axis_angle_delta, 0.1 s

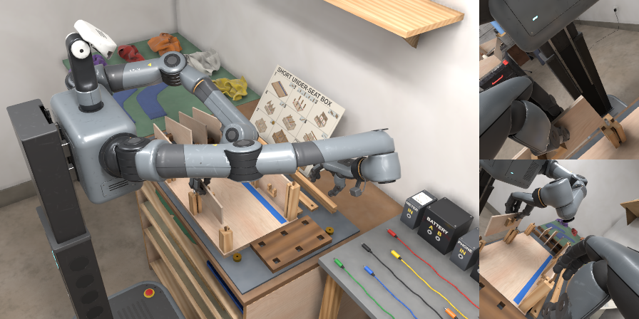R 545 -447 301, -5 31 -95, -17 93 31, 46, tips 17 16 123, 26 78 125, 6 78 125, -13 40 66. L 298 -164 200, 0 10 -99, 99 -15 -2, 0, tips 17 -38 123, 24 -55 125, 6 -53 124, -13 -50 121. Base. Camera -204 -1165 1196, 42 66 -62, 84 -54 1

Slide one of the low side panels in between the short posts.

right position: 0.0 0.0 0.0; gripper: 4.6; thumb: 0.0 0.0 0.0; index: 0.0 0.0 0.0; middle: 0.0 -0.1 0.0; ring: 0.0 0.0 0.0
left position: 0.0 -0.1 0.0; rotation: -0.02 1.00 0.03 0.5; thumb: 0.4 -3.0 -1.5; index: -0.2 2.1 -1.0; middle: 0.0 0.8 -0.4; ring: 0.0 0.5 -0.3
base: 0.0 0.0 0.0
